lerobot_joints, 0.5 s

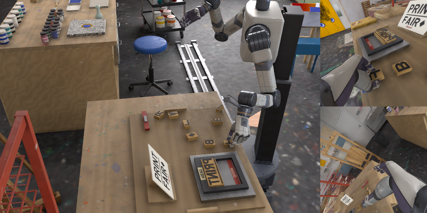R joints 31 34 -9 143 -120 78 -66, 436 -72 360, 10 98 -14, 93 -15 -35, 96, tips 15 -12 123, 21 106 124, 4 106 125, -13 107 122, -28 104 102. L joints -20 -2 69 132 7 -79 51, 177 597 31, 38 10 -92, 22 -98 -2, 15, tips 15 -25 124, 15 -66 126, 6 -44 74, -10 -40 66, -21 -39 59. Torso joints 719. Base. Camera 292 1808 1092, 14 -80 -58, -99 -16 -2
{"right_j1.pos": 31.1, "right_j2.pos": 34.0, "right_j3.pos": -8.8, "right_j4.pos": 143.2, "right_j5.pos": -119.6, "right_j6.pos": 77.5, "right_j7.pos": -65.6, "right_grip.pos": 100, "right_thumb_x.pos": 14.9, "right_thumb_y.pos": -12.0, "right_thumb_z.pos": 123.1, "right_index_x.pos": 21.1, "right_index_y.pos": 105.6, "right_index_z.pos": 124.2, "right_middle_x.pos": 3.9, "right_middle_y.pos": 106.3, "right_middle_z.pos": 125.3, "right_ring_x.pos": -12.6, "right_ring_y.pos": 106.7, "right_ring_z.pos": 121.6, "right_little_x.pos": -28.2, "right_little_y.pos": 104.3, "right_little_z.pos": 102.2, "left_j1.pos": -19.7, "left_j2.pos": -2.2, "left_j3.pos": 68.5, "left_j4.pos": 131.8, "left_j5.pos": 7.1, "left_j6.pos": -78.8, "left_j7.pos": 51.3, "left_grip.pos": 16, "left_thumb_x.pos": 15.2, "left_thumb_y.pos": -24.8, "left_thumb_z.pos": 124.3, "left_index_x.pos": 15.4, "left_index_y.pos": -65.8, "left_index_z.pos": 125.5, "left_middle_x.pos": 6.4, "left_middle_y.pos": -43.8, "left_middle_z.pos": 73.7, "left_ring_x.pos": -10.1, "left_ring_y.pos": -40.3, "left_ring_z.pos": 65.6, "left_little_x.pos": -21.2, "left_little_y.pos": -38.9, "left_little_z.pos": 59.2, "t1.pos": 718.8, "forward.pos": 0.0, "left.pos": 0.0, "turn_left.pos": 0.0}

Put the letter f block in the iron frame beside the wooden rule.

{"right_j1.pos": 31.2, "right_j2.pos": 33.9, "right_j3.pos": -8.9, "right_j4.pos": 143.2, "right_j5.pos": -119.7, "right_j6.pos": 77.6, "right_j7.pos": -65.6, "right_grip.pos": 100, "right_thumb_x.pos": 14.9, "right_thumb_y.pos": -12.0, "right_thumb_z.pos": 123.1, "right_index_x.pos": 21.1, "right_index_y.pos": 105.6, "right_index_z.pos": 124.3, "right_middle_x.pos": 3.9, "right_middle_y.pos": 106.3, "right_middle_z.pos": 125.3, "right_ring_x.pos": -12.6, "right_ring_y.pos": 106.7, "right_ring_z.pos": 121.6, "right_little_x.pos": -28.2, "right_little_y.pos": 104.3, "right_little_z.pos": 102.2, "left_j1.pos": -21.0, "left_j2.pos": 6.6, "left_j3.pos": 69.8, "left_j4.pos": 130.8, "left_j5.pos": 18.6, "left_j6.pos": -83.1, "left_j7.pos": 45.2, "left_grip.pos": 0, "left_thumb_x.pos": 16.0, "left_thumb_y.pos": -37.5, "left_thumb_z.pos": 121.4, "left_index_x.pos": 17.0, "left_index_y.pos": -54.3, "left_index_z.pos": 122.6, "left_middle_x.pos": 6.4, "left_middle_y.pos": -43.9, "left_middle_z.pos": 68.5, "left_ring_x.pos": -9.9, "left_ring_y.pos": -40.2, "left_ring_z.pos": 59.8, "left_little_x.pos": -20.3, "left_little_y.pos": -39.0, "left_little_z.pos": 54.0, "t1.pos": 718.8, "forward.pos": 0.0, "left.pos": -0.2, "turn_left.pos": 0.0}
